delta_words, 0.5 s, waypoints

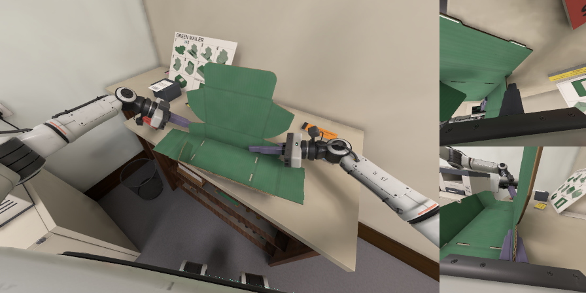R 128 424 380, -87 33 35, 39 3 92, 3. L -113 411 491, 79 59 16, -20 0 98, 0. Base. Camera 448, 0 74 67, 100 0 0

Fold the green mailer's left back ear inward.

R right 1 down 5 tipaway 0 open 2 L right 7 near 71 cw 11 B500500500
